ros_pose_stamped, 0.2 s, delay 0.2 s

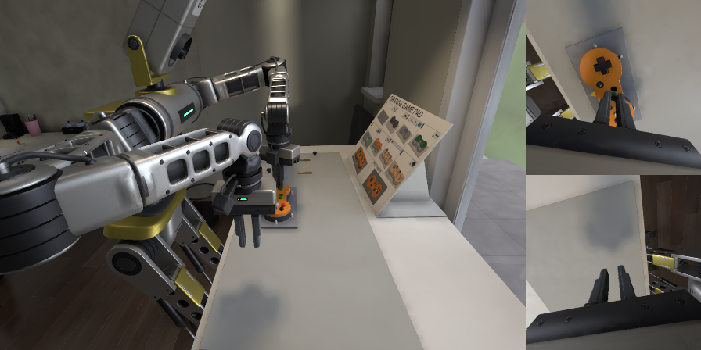R 292 -277 122, 0 0 -100, -100 1 0, 17. L 344 33 86, 0 0 -100, 86 -51 0, 11. Base. Camera 375 -712 470, -10 90 -43, 99 8 -7
right_pose: {position: {x: 0.2922, y: -0.2774, z: 0.1218}, orientation: {x: 0.704, y: -0.711, z: 0.000, w: 0.000}}
right_gripper: {position: 0.0173}
left_pose: {position: {x: 0.3440, y: 0.0334, z: 0.0856}, orientation: {x: -0.869, y: -0.495, z: 0.000, w: 0.001}}
left_gripper: {position: 0.0106}
base: {forward: 0.0000, left: 0.0000, turn_left: 0.000}

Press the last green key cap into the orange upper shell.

left_pose: {position: {x: 0.3447, y: 0.0339, z: 0.0821}, orientation: {x: -0.869, y: -0.495, z: 0.000, w: 0.001}}
left_gripper: {position: 0.0003}
base: {forward: 0.0001, left: 0.0000, turn_left: 0.000}
